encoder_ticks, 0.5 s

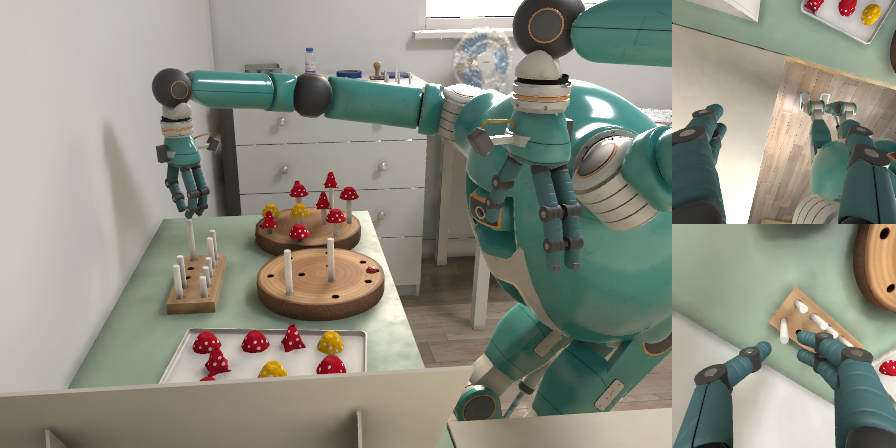R joints 119 50 -73 46 93 -98 -97, 680 -248 138, -1 1 -100, -49 87 1, 28, tips 0 -23 145, 12 22 147, -12 22 146. L joints 75 134 -16 130 -42 92 -51, 296 325 262, 0 0 -100, 0 -100 0, 126, tips 0 75 145, 12 -74 147, -12 -74 147. Torso joints 348. Base. Camera 677 874 528, -24 -90 -37, -96 27 -1
3407,2622,1222,2576,3105,931,950,28,0,-23,145,12,22,147,-12,22,146,2898,3571,1867,3532,1567,3093,1473,126,0,75,145,12,-74,147,-12,-74,147,348,0,0,2048

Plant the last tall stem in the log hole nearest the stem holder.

3402,2620,1222,2573,3100,938,947,26,0,-20,145,12,20,147,-12,20,147,2897,3571,1867,3532,1567,3094,1473,126,0,75,145,12,-74,147,-12,-74,147,348,0,0,2048
